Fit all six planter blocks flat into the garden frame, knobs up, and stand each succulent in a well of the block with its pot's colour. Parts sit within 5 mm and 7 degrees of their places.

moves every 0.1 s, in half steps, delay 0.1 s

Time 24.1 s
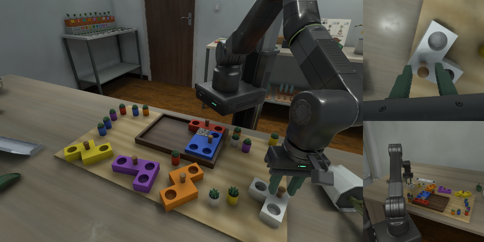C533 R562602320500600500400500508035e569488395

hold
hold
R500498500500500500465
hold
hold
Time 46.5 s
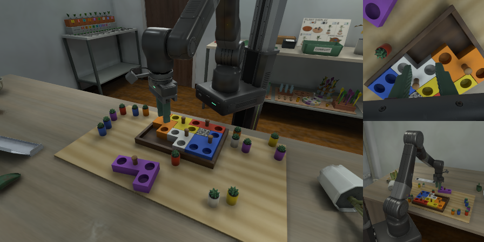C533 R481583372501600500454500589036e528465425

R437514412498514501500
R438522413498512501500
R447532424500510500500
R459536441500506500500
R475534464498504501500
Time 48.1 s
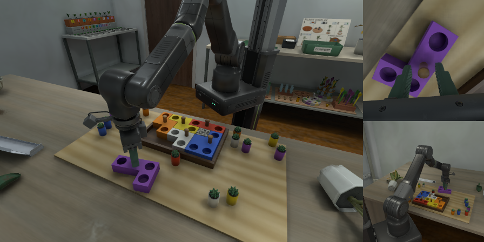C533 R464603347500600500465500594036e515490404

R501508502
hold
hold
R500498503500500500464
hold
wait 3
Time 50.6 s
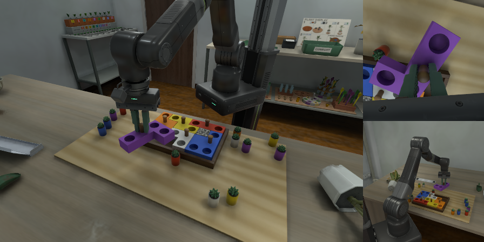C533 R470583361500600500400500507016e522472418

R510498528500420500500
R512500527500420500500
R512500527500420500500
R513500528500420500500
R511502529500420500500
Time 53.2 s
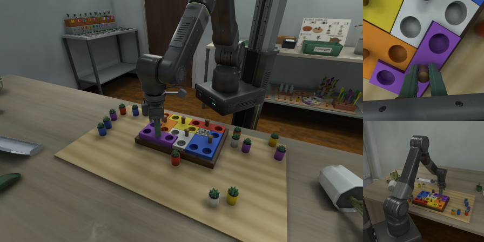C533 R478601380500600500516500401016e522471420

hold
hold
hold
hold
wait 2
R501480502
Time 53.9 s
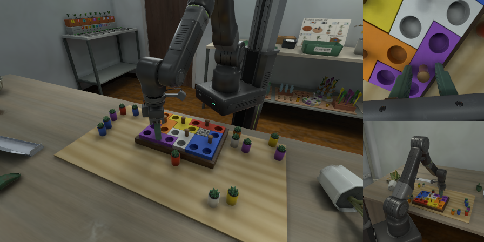C533 R478602380500600500517500401035e521472420

R501460502
R498446504498502501500
R489442506500506500500
R465446511500514500500
R442454517500524500508
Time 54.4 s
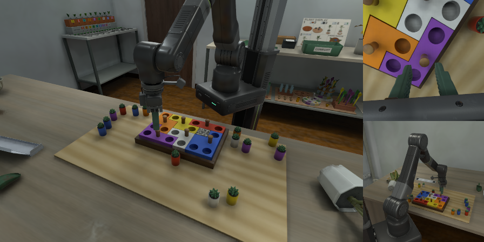C533 R476590380500600500513500401035e524467425

R423462523500538500500
R413472523500550500500
R411484524500556500500
R414490525500558500500
R414496525500558500500
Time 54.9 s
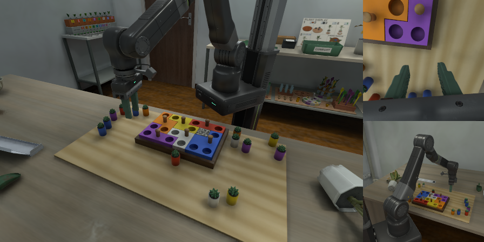C533 R452583386501600500466500406043e512469430

R414504525501558502500
R413512523501558502500
R413518523498554501500
R419530521498544501500
R430538519501532502500
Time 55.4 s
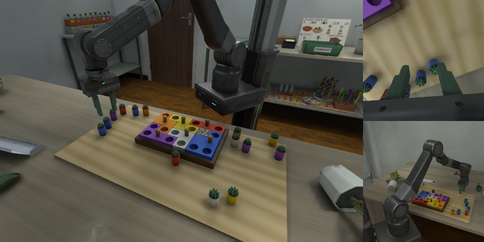C533 R428587392501600499425500434043e497479430

R453540513501520502500
R478532508
R494518505498502501500
R498504501
hold
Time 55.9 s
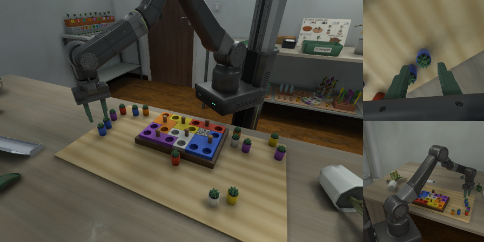C533 R421594394500600500419500442043e491485429

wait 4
R503498500
hold
hold
hold
R501512502
R501526502
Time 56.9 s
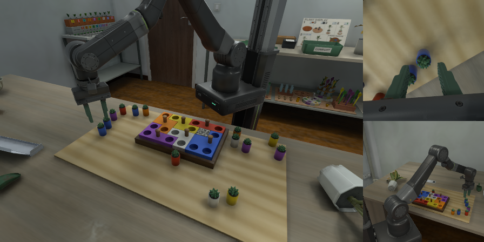C533 R421595394500600500419500442043e491486428

R501536502
R501536502
R503534500
R503530500
R501522502
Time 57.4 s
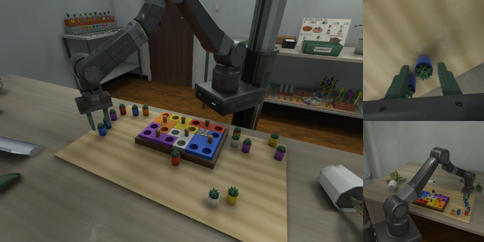C533 R422604394500600500419500442043e489490426

R501514502
R501508502
hold
hold
R501498502500500500483
hold
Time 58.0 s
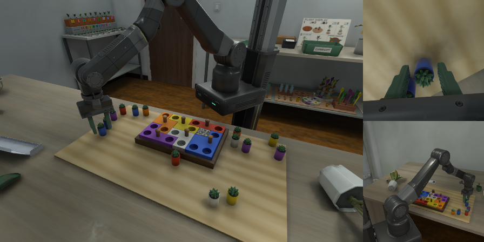C533 R422607394500600500419500442043e488492426

hold
hold
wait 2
R503480500
R506460501
R517446496
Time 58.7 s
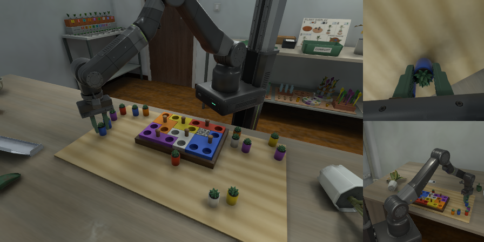C533 R422605394500600500419500442028e489489426

R534440490
R559436480500502500500
R581440472
R598450468500502500500
R607462466
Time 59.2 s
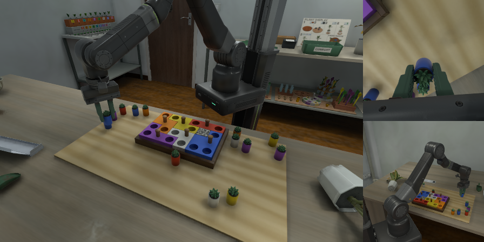C533 R436589389500600500418499443028e504475428

R611474462502504499500
R614486462
R614494462499504498500
R614496462
R614498462500502500500
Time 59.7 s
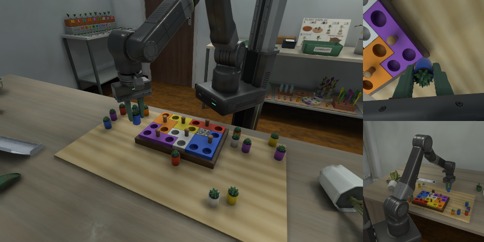C533 R467585378500600500416500445028e522466426

R614500462500504500500
R614500462499504498500
R613504464499504498500
R613510464
R611516465500502500500
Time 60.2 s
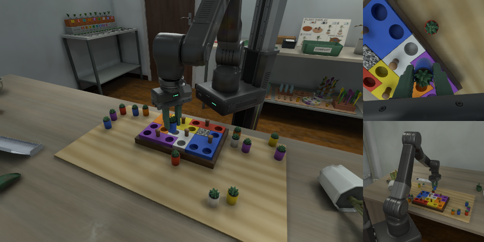C533 R498585367500600500415499448028e538463423

R599524470
R582530474499502498500
R554530484
R529526491
R512516498
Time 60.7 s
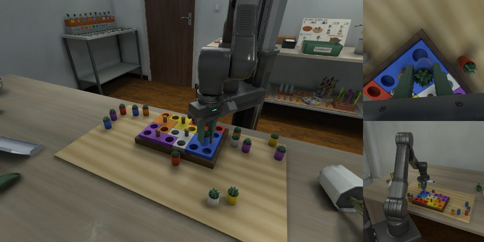C533 R520593360500600500414500449028e547466417

hold
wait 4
R498498501
hold
hold
R500498503
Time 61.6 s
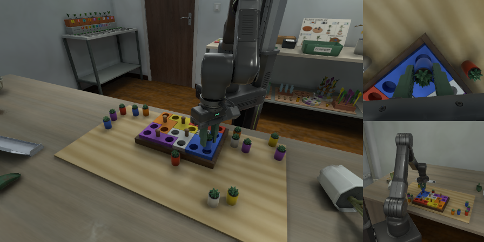C533 R520594360500600500414500449028e547467416

hold
R500500503
R500510503
R500520503
R500524503
R501524502
R501520502
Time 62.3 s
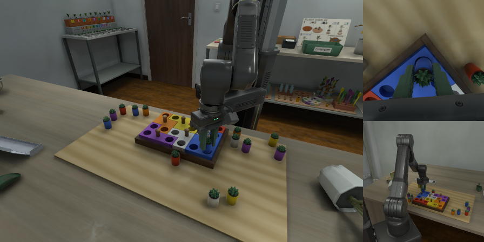C533 R520600360500600500414500449028e546469413

R501516502500500500512
R500508503
R500502503
hold
hold
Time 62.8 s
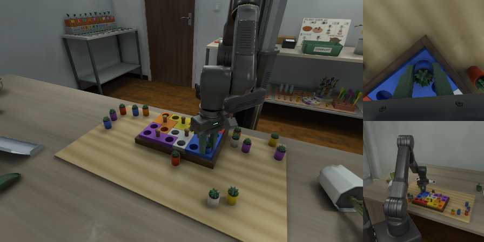C533 R520602360500600500414500449040e546471412

hold
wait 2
R501482502
R501464502
R501450502
R503446503
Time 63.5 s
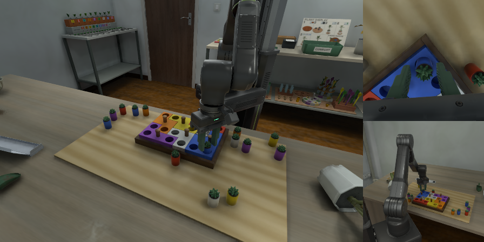C533 R520596360500600500414500449040e547467415

R509446508
R524450516500502500503
R551460533500504500500
R572472547500506500500
R584490555500508500500
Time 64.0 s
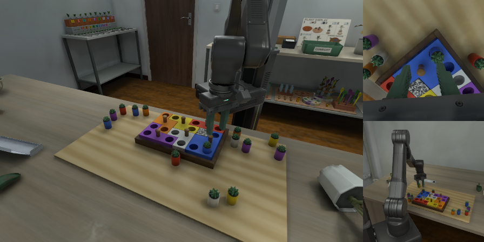C533 R530584366500600500412500452040e553459427

R586510556500510500500
R574530548502508499500
R553540536
R531540521
R512532511500502500500
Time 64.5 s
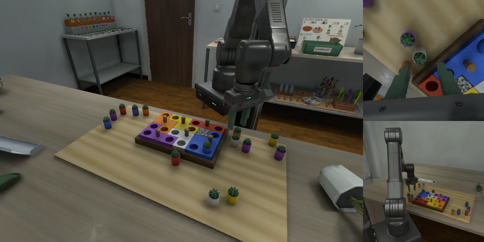C533 R548592377500600500410500456043e561458429

R504518505
hold
R498500501
hold
hold
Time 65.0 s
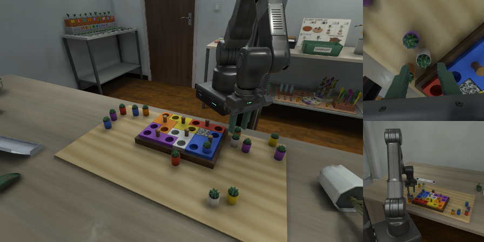C533 R548594377500600500410500457043e561459427

hold
R501512502
R498526501
R498534501
R498536501
R500534503
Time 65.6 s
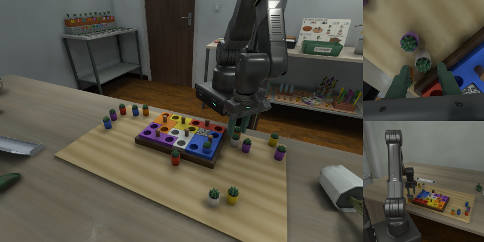C533 R548600377500600500410500457043e562462422

R500530500
R501524502
R500516503
R500508503
hold
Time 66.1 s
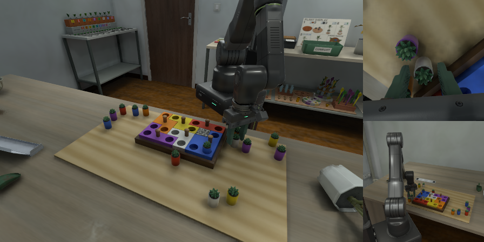C533 R548607377500600500410500457043e562465417

hold
R498498501499500498483
hold
hold
hold
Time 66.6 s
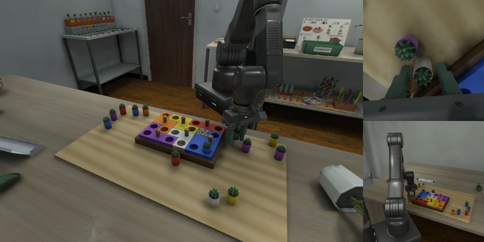C533 R548607377500600500410500457043e562466417

hold
hold
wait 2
R498482501
R497462503
R490448503
